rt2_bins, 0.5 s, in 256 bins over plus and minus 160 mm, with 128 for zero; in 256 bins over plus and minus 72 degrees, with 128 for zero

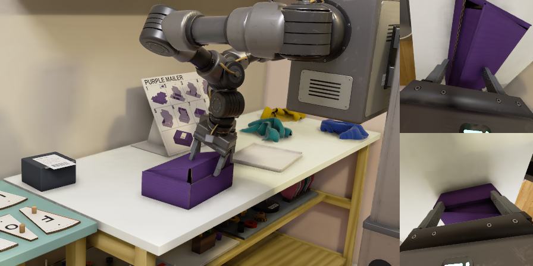R 500 -113 887, -1 11 -99, -100 -7 0, 108. L 438 25 903, 35 -11 -93, 93 10 34, 78. Camera -382 1250 1390, 55 -80 -26, -81 -58 6

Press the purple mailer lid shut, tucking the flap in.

0 128 128 128 128 128 128 4 123 128 104 128 128 128 75
